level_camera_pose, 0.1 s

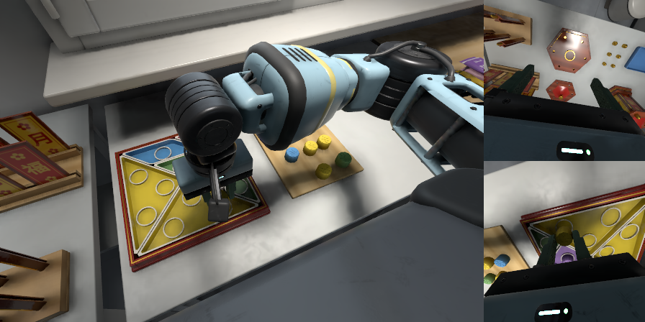R -43 380 185, 0 100 0, -92 0 -40, 32. L -618 147 -51, 0 100 0, -92 0 -39, 110. Base. Head -23 55. Camera 455, 0 82 58, 100 0 0
R489595296500600500408500460032 L346537237500600500408500461110 B500500500 E500500

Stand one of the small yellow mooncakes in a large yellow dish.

R489596296500600500408500460030
